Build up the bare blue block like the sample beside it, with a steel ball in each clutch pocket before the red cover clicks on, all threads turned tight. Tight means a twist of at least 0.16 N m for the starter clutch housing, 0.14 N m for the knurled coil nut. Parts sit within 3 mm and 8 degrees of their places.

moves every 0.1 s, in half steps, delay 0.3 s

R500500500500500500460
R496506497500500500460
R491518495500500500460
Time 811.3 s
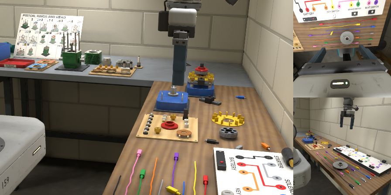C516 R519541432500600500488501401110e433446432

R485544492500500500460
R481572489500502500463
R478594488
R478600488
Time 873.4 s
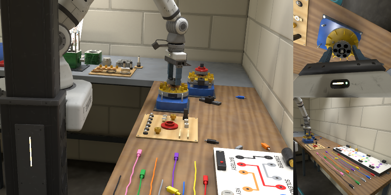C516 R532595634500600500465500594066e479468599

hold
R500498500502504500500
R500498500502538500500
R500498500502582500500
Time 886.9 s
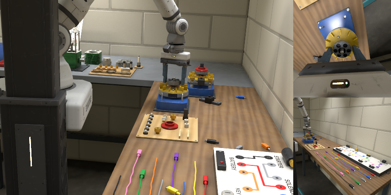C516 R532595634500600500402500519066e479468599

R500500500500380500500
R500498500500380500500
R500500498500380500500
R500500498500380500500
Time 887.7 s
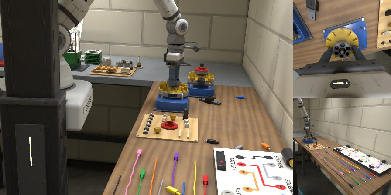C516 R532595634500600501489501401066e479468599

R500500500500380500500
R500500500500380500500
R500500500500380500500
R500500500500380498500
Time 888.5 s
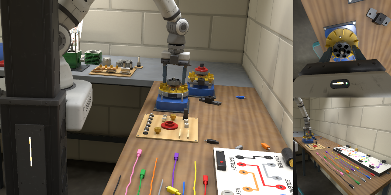C516 R532595634500600501600500499066e479468599

R498500500500378500500
R500498500500380500500
R500498500500380500500
R500500500500380500500
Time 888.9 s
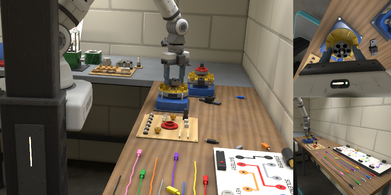C516 R532595634500600500568500573066e479468599

R500500498500382500500
R500500500500416500500
R500500500500462500500
hold
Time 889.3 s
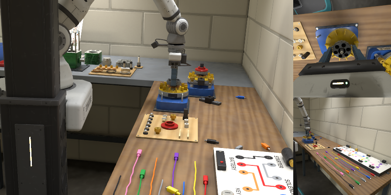C516 R532595634500600500492500600066e479468599

hold
R500500500500500500481
hold
hold
hold
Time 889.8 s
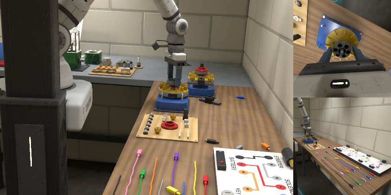C516 R532595634500600500466500594066e479468599

hold
hold
R500498500500518500500
R500498500500560500500
R500498500500600500500
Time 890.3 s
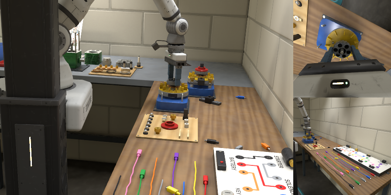C516 R532595634500600500465500594058e479468599

R500500500500618500500
R500500500500620500500
R500500500500620500500
R500500500500620500500
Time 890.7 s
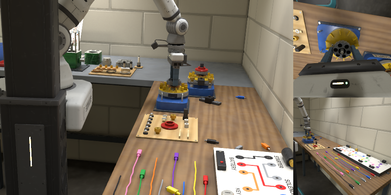C516 R532595634500600500511500599058e479469599

R500500500500620500500
R500500500500620498500
R500500500500622498500
R500500500500622500500
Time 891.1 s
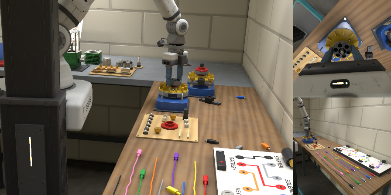C516 R532596634500600500581500559058e480469599

R500500500500620498500
R500500500500620498500
R500500500500620500500
R500500500500616500500
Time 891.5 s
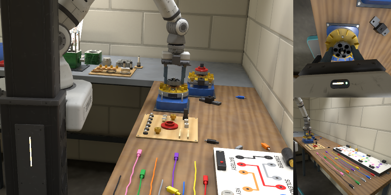C516 R532596634500600500598500480058e480469599

R500500500500608500500
R500498500500598500500
R500498500500588500500
R500498500500576500500
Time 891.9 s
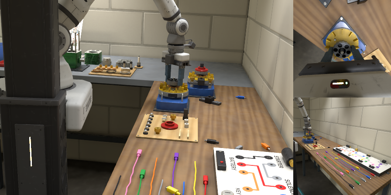C516 R532596634500600501553501415058e480469599

R500498500500564500500
R500498500500552500500
R500498500500538500500
R500498500500526500500
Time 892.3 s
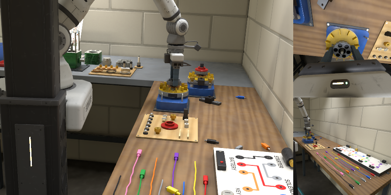C516 R532596634500600501498501400058e479469599

R500498500500514500500
hold
hold
hold
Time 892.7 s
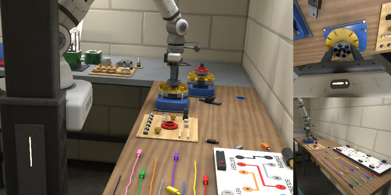C516 R532596634500600501474501403058e479468599

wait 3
R500498500500506500500
R500498500500508500500
R500498500500510500500
R500498500500508500500
hold
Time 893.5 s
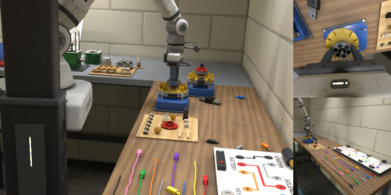C516 R532596634500600501472501404058e479468599

hold
R500498500500502500510
R500498500500502500508
hold
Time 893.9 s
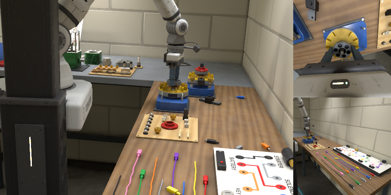C516 R532596634500600501469501405058e479468599

R500498500
hold
hold
hold
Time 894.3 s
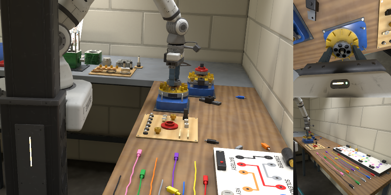C516 R532595634500600501468501405066e479468599

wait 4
R500502500
hold
hold
hold
R498466500
R497438495
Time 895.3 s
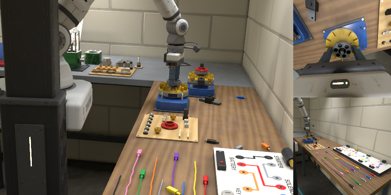C516 R532596634500600501468501405066e480469599

R485434469
R469462439
R459494413
R453518402
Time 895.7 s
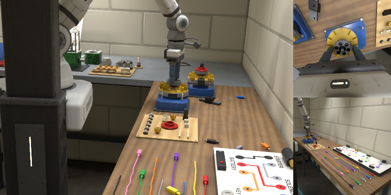C516 R532588633501600501468501405066e475464595

R449536399
R449542401
R451544401
R454546406
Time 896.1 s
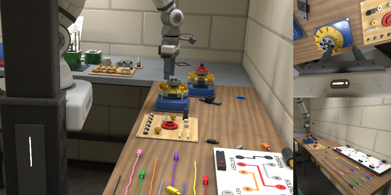C516 R523588616500600501468501405066e470458586

R460546419
R468542434
R478534456
R486528474
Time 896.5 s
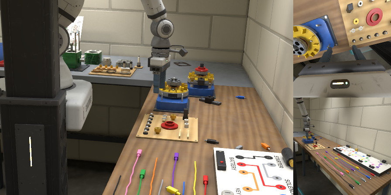C516 R514597596500600501468501405066e472457579

R494518489
hold
R500500498
hold
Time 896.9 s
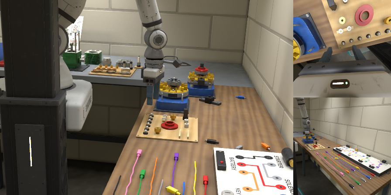C516 R510604588500600501468501405066e476459577

hold
hold
R500508502500500500460
R500518500500500500460
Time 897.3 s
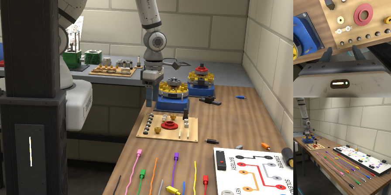C516 R510604588500600500468501405066e476459577

R500524500500500500460
R500524500500500500465
R500524500
R500524500
R500524500
